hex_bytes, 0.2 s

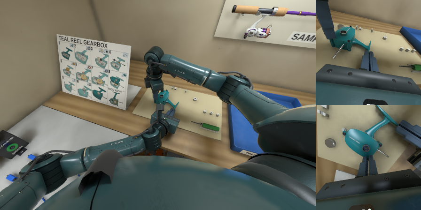R -14 425 432, 0 100 1, 29 1 -96, 6. L 69 450 355, 43 34 84, 89 0 -46, 2. Base. Head -20 49. Camera 479, 0 75 66, 100 0 0

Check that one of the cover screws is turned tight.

8008008007FE806811FF3800800800800800800F94800800800800800
